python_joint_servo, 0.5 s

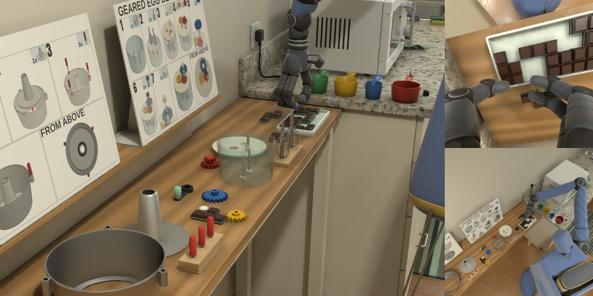R joints 124 23 -121 115 -62 22 81, 675 -56 37, 0 0 -100, -12 99 0, 35, tips 0 -28 159, 15 29 160, -15 29 160. Torso joints 555. Base. Camera -508 1445 638, 66 -66 -36, -71 -71 0
arm.servo_j([2.169, 0.400, -2.117, 2.005, -1.086, 0.378, 1.422])
arm.gripper.move(0.035)
arm.move_thumb(0.000, -0.028, 0.159)
arm.move_index(0.015, 0.029, 0.160)
arm.move_middle(-0.015, 0.029, 0.160)
torso.move(0.555)
base.move(0.000, 0.000, 0.000)

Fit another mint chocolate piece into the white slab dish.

arm.servo_j([2.092, 0.332, -2.029, 1.893, -1.158, 0.371, 2.178])
arm.gripper.move(0.030)
arm.move_thumb(0.000, -0.026, 0.158)
arm.move_index(0.015, 0.024, 0.160)
arm.move_middle(-0.015, 0.024, 0.160)
torso.move(0.556)
